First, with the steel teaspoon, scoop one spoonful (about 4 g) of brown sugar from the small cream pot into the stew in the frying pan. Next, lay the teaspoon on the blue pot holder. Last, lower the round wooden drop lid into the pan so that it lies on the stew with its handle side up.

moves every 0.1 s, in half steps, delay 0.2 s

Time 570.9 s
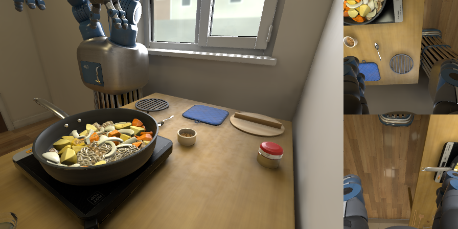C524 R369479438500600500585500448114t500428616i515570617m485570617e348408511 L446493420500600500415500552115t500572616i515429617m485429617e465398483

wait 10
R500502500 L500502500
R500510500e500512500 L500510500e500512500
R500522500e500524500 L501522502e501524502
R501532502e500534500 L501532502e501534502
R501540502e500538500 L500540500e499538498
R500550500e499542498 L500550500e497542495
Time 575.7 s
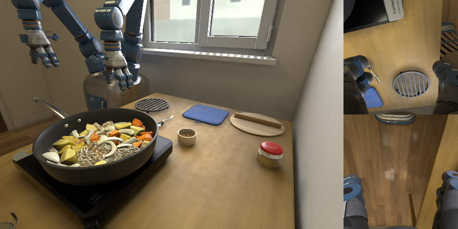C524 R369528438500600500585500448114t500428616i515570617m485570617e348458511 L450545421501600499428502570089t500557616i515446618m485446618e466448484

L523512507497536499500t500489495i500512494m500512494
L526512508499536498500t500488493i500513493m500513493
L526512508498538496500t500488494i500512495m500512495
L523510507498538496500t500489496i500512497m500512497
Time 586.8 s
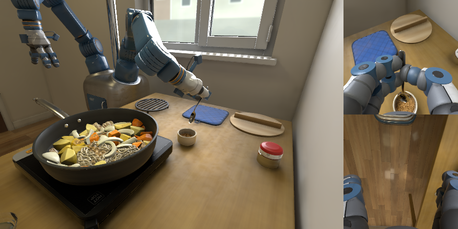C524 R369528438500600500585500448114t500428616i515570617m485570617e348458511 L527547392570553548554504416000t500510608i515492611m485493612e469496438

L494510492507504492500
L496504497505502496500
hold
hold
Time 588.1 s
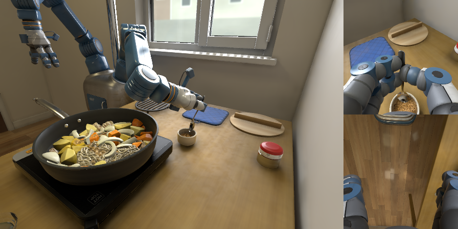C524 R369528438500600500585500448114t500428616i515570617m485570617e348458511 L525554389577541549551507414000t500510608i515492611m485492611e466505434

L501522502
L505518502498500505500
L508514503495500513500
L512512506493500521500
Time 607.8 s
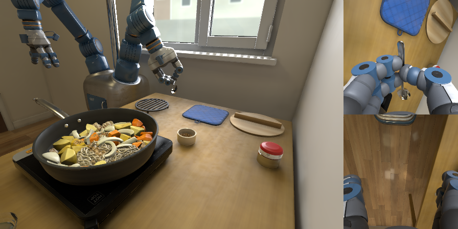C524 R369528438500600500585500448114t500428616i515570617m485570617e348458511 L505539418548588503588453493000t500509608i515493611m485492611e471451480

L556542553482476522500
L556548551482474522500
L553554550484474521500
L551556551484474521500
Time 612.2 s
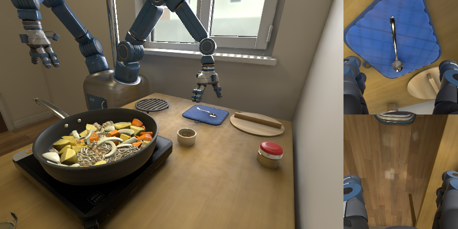C524 R369528438500600500585500448114t500428616i515570617m485570617e348458511 L546566449508598485588500548115t500570616i515431617m485430617e491461483

Lt500501500i500499500m500499500
Li500499500m500498500
hold
Lt500501500
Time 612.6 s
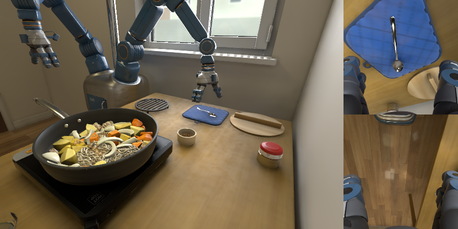C524 R369528438500600500585500448114t500428616i515570617m485570617e348458511 L546566449508598485588500548115t500571616i515430618m485430617e491461483

hold
hold
hold
hold
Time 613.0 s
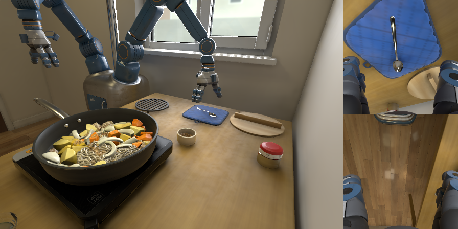C524 R369528438500600500585500448114t500428616i515570617m485570617e348458511 L546566449508598485588500548115t500572616i515430618m485429618e491461483

hold
L511496495500496500500t500499500i500503500m500503500
L523490489499494498500t500492500i500508500m500508500
L541484480499488498500t500488500i500511499m500511499
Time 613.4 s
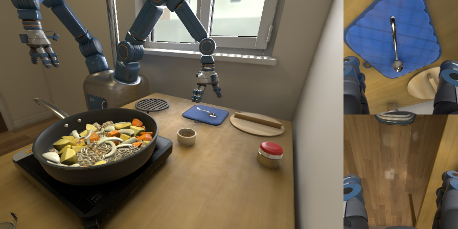C524 R369528438500600500585500448114t500428616i515570617m485570617e348458511 L546566449508598485588500548115t500572616i515430618m485430618e491461483

L558480472498484496500t500489499i500510499m500510499
L573476463496480495500t500490499i500510499m500510499
L584476457496476495500t500489500i500511500m500511500
L590482457497474495500t500488500i500512500m500512500
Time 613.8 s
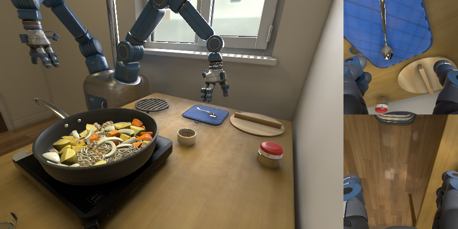C524 R369528438500600500585500448114t500428616i515570617m485570617e348458511 L557563444512598485582499557096t500560616i515442618m485442618e493464481

L591490454497476495500t500488500i500512500m500512500
L589500455496476495500t500489500i500512500m500512500
L585510459496474495500t500488500i500512500m500512500
L572516465497478495500t500488500i500512500m500512500
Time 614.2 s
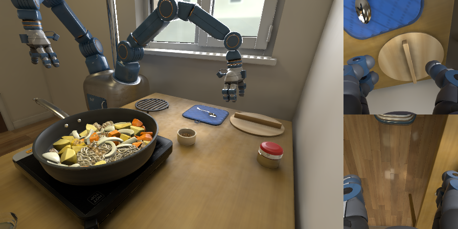C524 R369528438500600500585500448114t500428616i515570617m485570617e348458511 L576559434518597485570498571070t500547616i515454617m485454617e501475474

L555518471497482495500t500488500i500512500m500512500
L535516481497486495500t500487500i500512500m500512500
L520512490498492496500t500498499i500502499m500502499
L507506497t500495499i500504499m500504499
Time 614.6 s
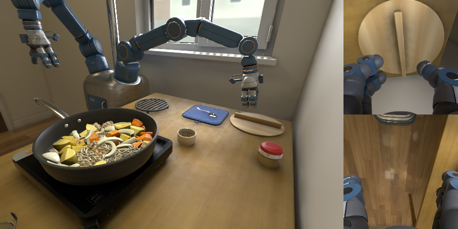C524 R369528438500600500585500448114t500428616i515570617m485570617e348458511 L590564427523596487557498582041t500532616i515469618m485469618e510497469

Lt500496500i500505500m500505500
Lt500497500i500502500m500502500
Lt500495498i500504499m500504499
Lt500499500i500501500m500501500
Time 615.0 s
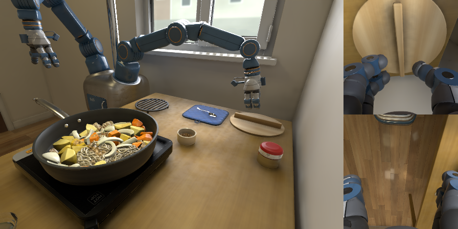C524 R369528438500600500585500448114t500428616i515570617m485570617e348458511 L591565426524596487556498583032t500528616i515473617m485473617e511499468

Lt500498499i500502499m500502499
Lt500495499i500504499m500504499
L504506498t500491496i500507497m500507497
L507516497497498499500t500501501i500499501m500499501
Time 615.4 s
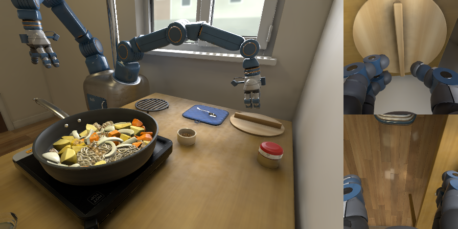C524 R369528438500600500585500448114t500428616i515570617m485570617e348458511 L591565426524596487556498583029t500526615i515475617m485474617e511499468

L511530495t500499500i500502500m500501500
L514538493499500498500t500505503i500497502m500498502
L514542493
L510542493t500503501
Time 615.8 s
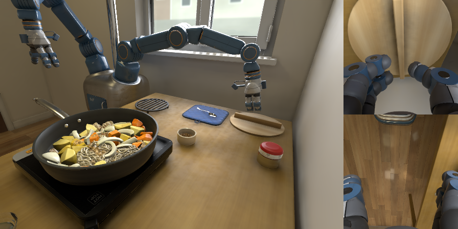C524 R369528438500600500585500448114t500428616i515570617m485570617e348458511 L593569425524596486555498583023t500522614i515477616m485477616e512502468

L506536495
L505530497
L504520500
L503512501
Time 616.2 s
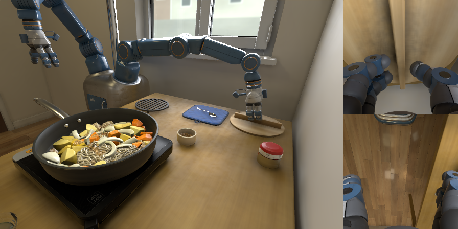C524 R369528438500600500585500448114t500428616i515570617m485570617e348458511 L595578424525596486556498583027t500526616i515475617m485476617e515515468

hold
hold
Lt500498500i500503500m500503500
L500500500i500502499m500502499
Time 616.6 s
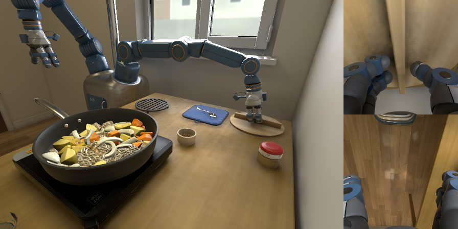C524 R369528438500600500585500448114t500428616i515570617m485570617e348458511 L596580424525596486556498583028t500526616i515475617m485476617e515516468

Lt500495498i500505498m500505498
Lt500499500i500501500m500501500
Lt500497498i500503499m500503499
Lt500500501i500500501m500500501
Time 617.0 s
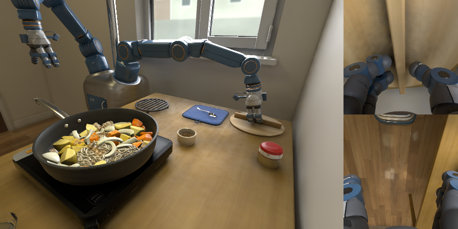C524 R369528438500600500585500448114t500428616i515570617m485570617e348458511 L596580424525596486556498583021t500523615i515478616m485479616e515516468

L500500500t500499500m500501500
Lt500496499i500503499m500503499
Lt500500501i500501500m500500501
Lt500497499i500503499m500503499
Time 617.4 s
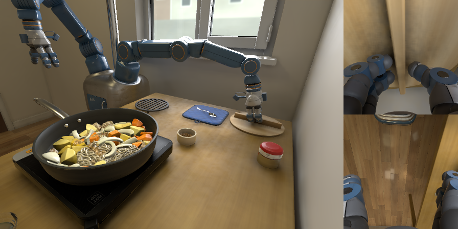C524 R369528438500600500585500448114t500428616i515570617m485570617e348458511 L596580424525596486556498583020t500522615i515479617m485479617e515516468

Lt500500501i500501501m500500501
Lt500498499i500501499m500502499
Lt500494497i500505498m500505498
L500500500t500500501i500501500m500501500
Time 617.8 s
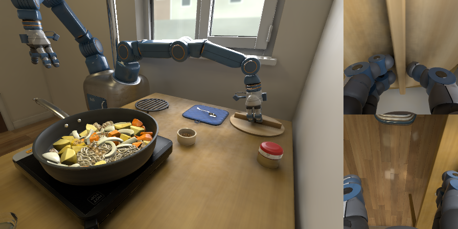C524 R369528438500600500585500448114t500428616i515570617m485570617e348458511 L596580424525596486556498583016t500520615i515481617m485481617e515516468

Lt500498499i500502499m500502499
Lt500495497i500504498m500505498
Lt500491495i500507496m500507496
Lt500493496
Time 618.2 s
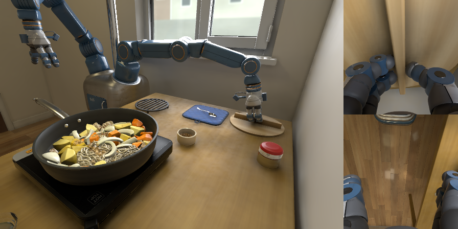C524 R369528438500600500585500448114t500428616i515570617m485570617e348458511 L595580424525596486556498583012t500517614i515483616m485483616e515517468

Lm500506497
hold
hold
hold
